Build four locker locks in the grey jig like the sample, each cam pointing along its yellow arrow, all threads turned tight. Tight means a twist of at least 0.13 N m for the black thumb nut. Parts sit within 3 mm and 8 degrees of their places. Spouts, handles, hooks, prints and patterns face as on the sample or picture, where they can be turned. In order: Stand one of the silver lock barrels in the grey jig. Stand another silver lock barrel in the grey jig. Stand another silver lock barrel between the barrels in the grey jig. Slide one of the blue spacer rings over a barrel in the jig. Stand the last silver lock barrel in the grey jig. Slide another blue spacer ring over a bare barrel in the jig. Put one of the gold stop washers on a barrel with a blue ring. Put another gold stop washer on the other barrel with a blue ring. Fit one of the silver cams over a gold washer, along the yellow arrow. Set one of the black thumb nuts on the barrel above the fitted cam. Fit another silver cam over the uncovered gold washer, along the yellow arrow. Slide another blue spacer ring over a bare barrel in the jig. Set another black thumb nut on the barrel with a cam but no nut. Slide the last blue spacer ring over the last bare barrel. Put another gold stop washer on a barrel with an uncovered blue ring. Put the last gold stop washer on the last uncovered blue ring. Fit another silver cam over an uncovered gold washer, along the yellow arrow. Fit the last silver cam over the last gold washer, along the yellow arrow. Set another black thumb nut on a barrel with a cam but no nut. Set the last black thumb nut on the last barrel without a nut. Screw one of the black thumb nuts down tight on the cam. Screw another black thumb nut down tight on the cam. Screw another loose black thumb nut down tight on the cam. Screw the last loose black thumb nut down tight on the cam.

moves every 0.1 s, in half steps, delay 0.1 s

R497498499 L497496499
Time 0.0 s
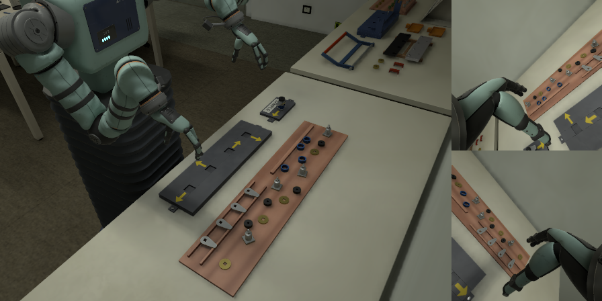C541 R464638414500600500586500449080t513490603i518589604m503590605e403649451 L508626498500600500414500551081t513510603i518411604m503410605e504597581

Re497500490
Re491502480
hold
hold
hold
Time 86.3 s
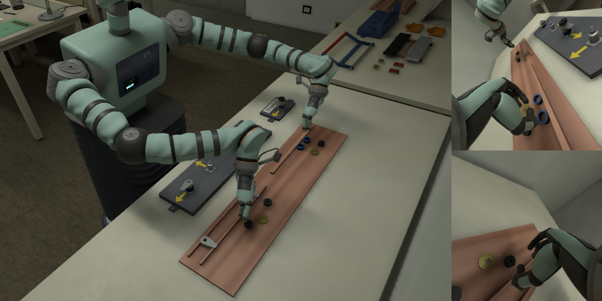C541 R504686401499600501474500404022t514515591i514563592m505537562e435637420 L558686490499600499541501591005t515474590i515449591m505463562e520643562

R496502500 L498502501501504497500
L496498500
hold
hold
hold
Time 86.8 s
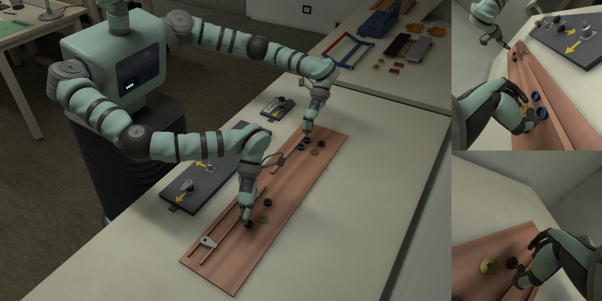C541 R504687401500600500470500405022t514515591i514563592m505537562e436637421 L559688490500600500543500590006t515474591i515447592m505463563e520643562

hold
R496496500 L496494500
hold
L496496500
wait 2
L496502500
L496510500
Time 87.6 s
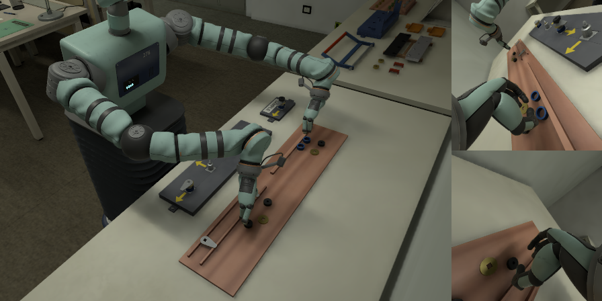C541 R504687400500600500470500405022t514515591i514563592m505537562e436637421 L558688490500600500543500590006t515474591i515447592m505463563e520644562

L496520500
L497524499
R496496500 L498524501
L497522502
L496516500
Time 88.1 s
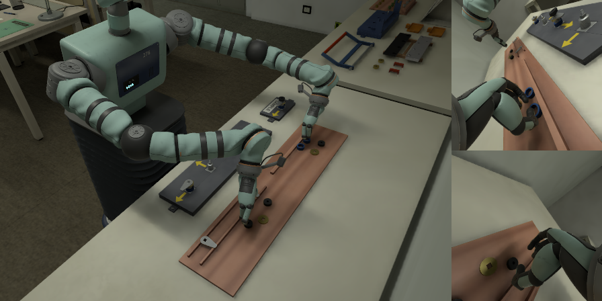C541 R504687400500600500470500405022t514515591i514563592m505537562e436637421 L558695490500600500543500590006t515474591i515447592m505463563e518647560

L496510500
L498506501
L498502501
L505500504
L512500509
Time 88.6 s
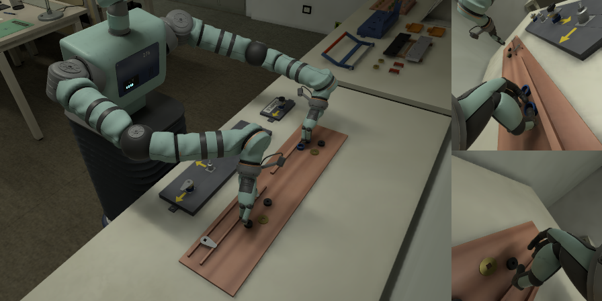C541 R504687400500600500470500405022t514515591i514563592m505537562e436637421 L559697490500600500543500590006t515474590i515448591m505463563e518648559

L516500512i499500500
L516498512
L508486507
L501474502t500503501i499496501
L497460499t499508500i499491500
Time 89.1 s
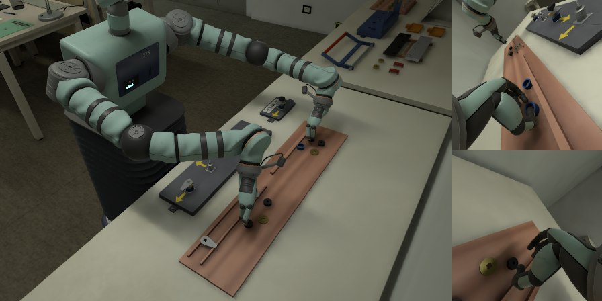C541 R504687400500600500470500405022t514515591i514563592m505537562e436637421 L563695492500600500543500590007t515474591i515447592m505463563e519645558

L496452500t499510500i499489500
L496462500t499508500
L497476499t499505500
L496486498
hold
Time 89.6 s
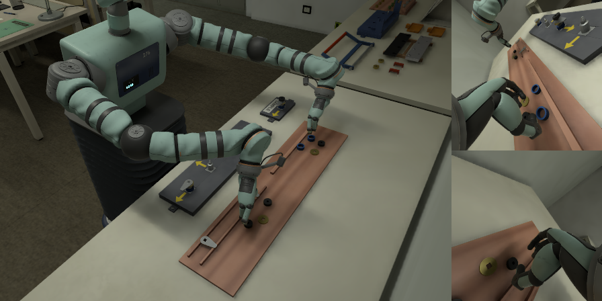C541 R504687400500600500470500405022t514515591i514563592m505537562e436637421 L563687492500600500543500590022t513485591i514436592m505463563e520642559

hold
R494504501t500501500i500499500 L497504502
R494512501 L497512502
R494522501500502500500 L497522502
R494530501 L497528502
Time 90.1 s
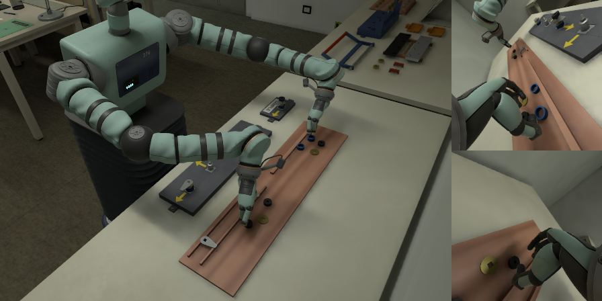C541 R504691400500600500469500405021t514516591i514563592m505537562e435639421 L563691492500600500543500590023t513485591i514436592m505463563e519644558

R495530503 L497530502
R495528503500502500500 L497528502
R494520501 L497520502
R496512500 L498512501
R496506500 L497504502
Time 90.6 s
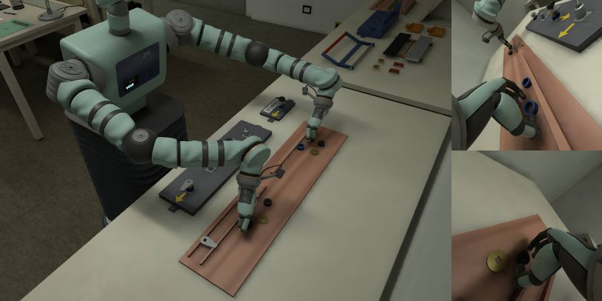C541 R503698400500600500468500405020t514516591i514563592m505537562e436642423 L563698492500600500543500590023t513485591i514436592m505463563e518647556

R494502501t500502500i500497500 L496500500t500498500i500503500
Rt501505500i501495500 Lt501495500i501505500
Ri501495500
Ri501495500 Li501505500
Ri500495500 Lt500498500i500505500
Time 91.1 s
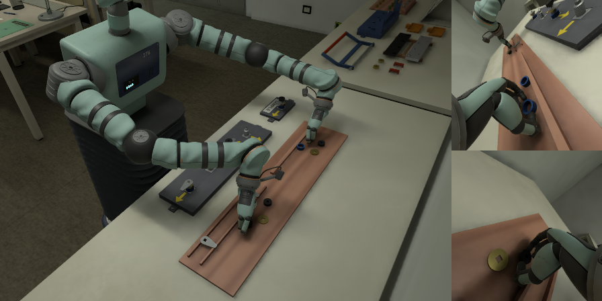C541 R503699400500600500468500405013t514521591i515557592m505537562e436643423 L563699492500600500543500590016t514481591i515441592m505463563e518647556

Rt500502500i500495500 Lt500498500i500505500
Rt500502500i500495500 Lt500498500i500505500
Rt499500499i500499499 Lt500500499i500501499
Rt500502498i501497498m500500499 Lt500498498i500503498m500500498
Rt500505497i501495497m501500497 Lt501495498i501505497m500500497
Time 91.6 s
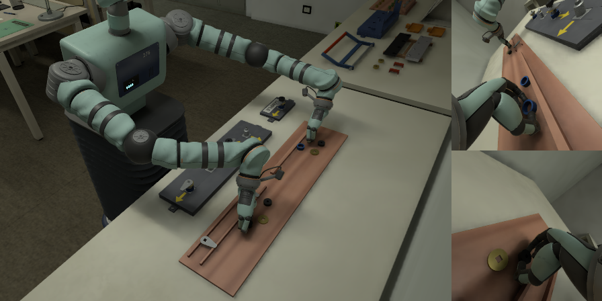C541 R503699401500600500468500405011t514521591i515554592m505536562e436643423 L563699492500600500543500590013t514480590i514445591m505463562e518647556

hold
R497490502t501506499i501493498m500500497 L496488500t501494499i501506498m500500497
R497480502m500500497 L496478500i501507498m500500497
R496464500 L494464501500498500500
R490450503500498500500m500500497 L489452502t500495498m500500497
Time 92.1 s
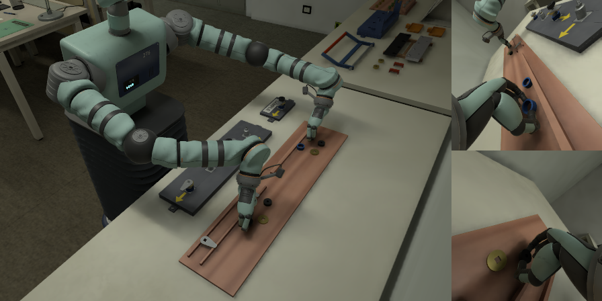C541 R503695401500600500468500405009t515523591i515553592m505537557e436641422 L563695492500600500543500591012t515478591i515445591m505463557e519646558

R477442516500488500500 L473440504500494500500
R462440529500476500500 L448438507500488500500
R442452543500462500500t500505497m500500498 L424452512500480500500m500500498
R426466555500452500500 L406468513499476503500e493494587
R418482562501446502500 L396482512499474503500
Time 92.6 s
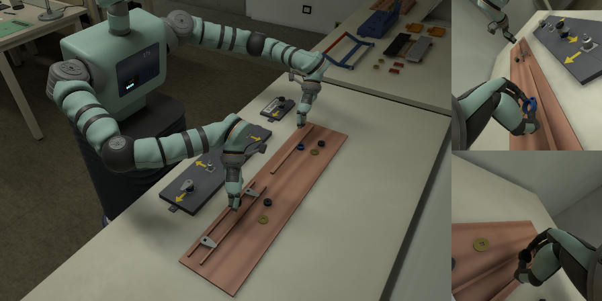C541 R492682410501600499495499400009t515523590i515553592m505537554e421638408 L548682494501600500529500596012t515478591i514445592m505463554e519643578

R418494562501444502500t500505498i501493497m500501499 L392494514499474503500m500499498
R418498562501446502500 L394498513499474503500
R419500563502446503500 L396498512499474503500
R426502559502444503500 L403500512499474503500
R432504554501446502500 L412502512501474502500
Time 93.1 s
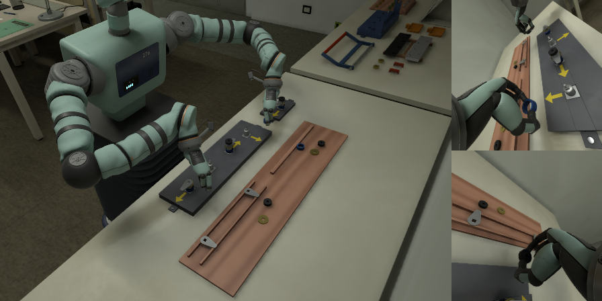C541 R470682427501600499547499412009t515523591i515553592m505537553e402641399 L520682498500600500504500600012t515478591i514445592m505462552e515640594

R443504545501458502500 L427502510500480500500
R457504534501468502500 L444504507498486501500
R474508522501482502500 L465506504499492503500
R487510510 L483508503
R495506503501498502500 L494504501
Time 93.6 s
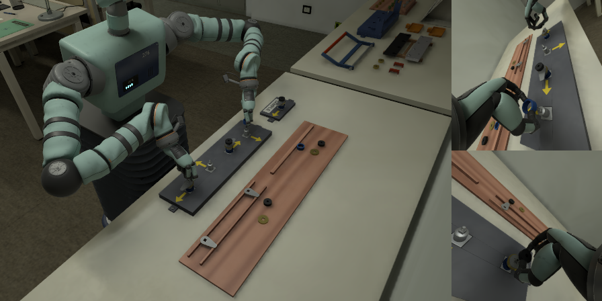C541 R460684434500600500567500426009t515523591i515553592m505537553e393645398 L507684499500600500492500600012t515478591i514445592m505462552e513641596

hold
hold
R498500501501500497500 L498506501502500499500
R498502501500500496500 L498516501501498497500
R498504501498500497500 L497520499501500497500
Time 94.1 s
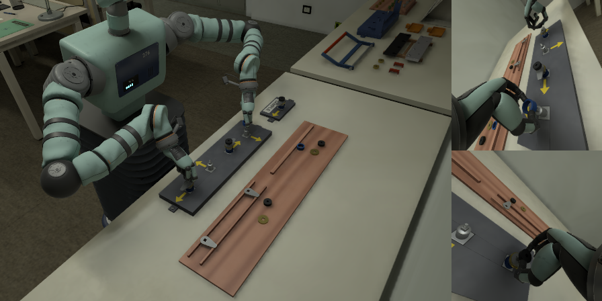C541 R460685434501600500568499426009t515523591i515553592m505537553e392646398 L507686499500600500492500600012t515478591i514445592m505462552e513643596

R498504501498500497500 L497518499502500496500
R498502501 L498514501
R498500501 L498508501501500497500
R498500501 L498504501
R498502501 L498504501
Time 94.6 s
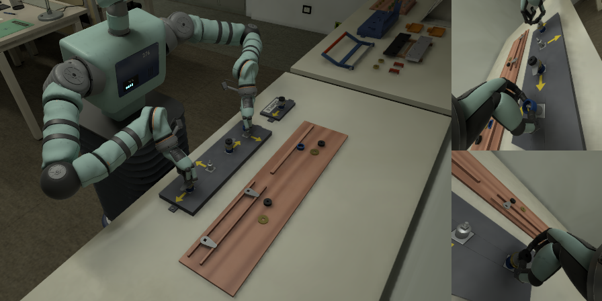C541 R460687434503600499568498426009t515523591i515553592m505537553e391647398 L507690499503600502492499600012t515478591i514445592m505462552e513645595

R499504503 L498504501
R498504501 L498508501
R498502501 L498516501
R498500501 L498522501
R498500501 L498518501
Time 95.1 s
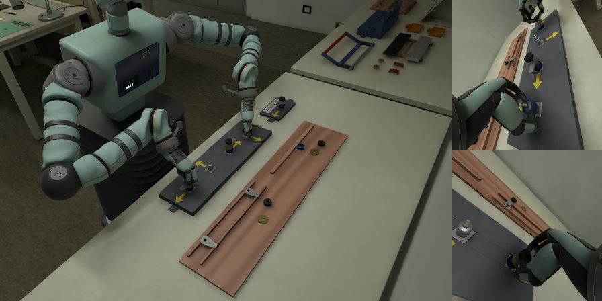C541 R460688434503600499568498426009t515523591i515553592m505537553e391648398 L507695499502600502492499600012t515478591i514445592m505462552e512648595

L498510501t499495497
hold
hold
L497498499
hold
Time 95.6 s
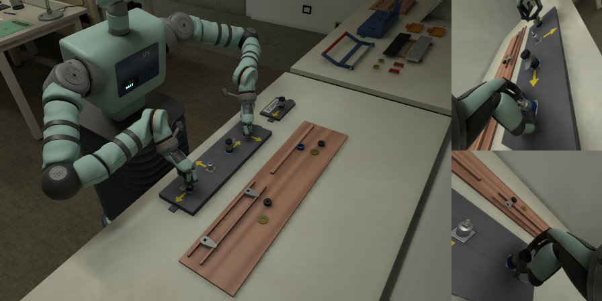C541 R460688434503600499568498426009t515523591i515553592m505537553e391648398 L507696499503600502492499600012t514478591i514445592m505462552e511649595

hold
hold
L501498502
R500498500
hold
hold
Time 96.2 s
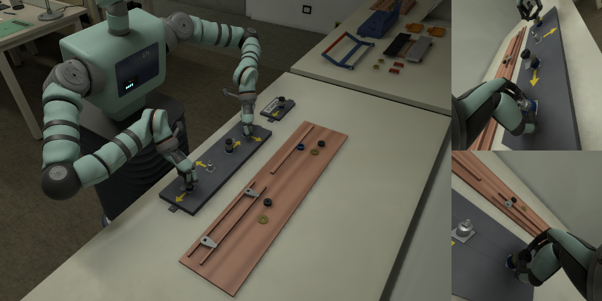C541 R461688434503600499568498426009t515523591i515553592m505537553e391648398 L507696499503600502492499600012t514478591i514445592m505462552e511649595

Rt500503499i501494497 Lt499496499i501506498
Rt500501499i500498499 Lt500499499i501502499
Rt500499500i500501500 Lt500501500i500499500
Rt500499500i500501500 Lt500502500
Rt500498500i500502500 Lt500502500i500498500
